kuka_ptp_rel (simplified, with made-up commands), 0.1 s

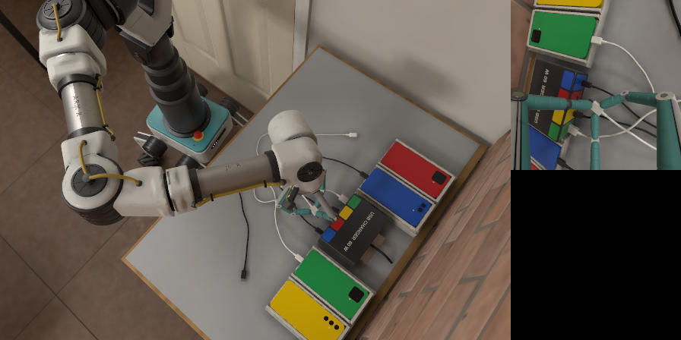R joints 100 46 -98 92 -109 77 72, 671 -224 17, 35 -14 -93, -86 35 -38, 16, tips 0 -14 167, 13 7 167, -13 6 167. Torso joints 264. Camera 718 -478 955, -24 28 -93, 85 52 -6

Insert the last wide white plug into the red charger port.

GRIP(1.4)
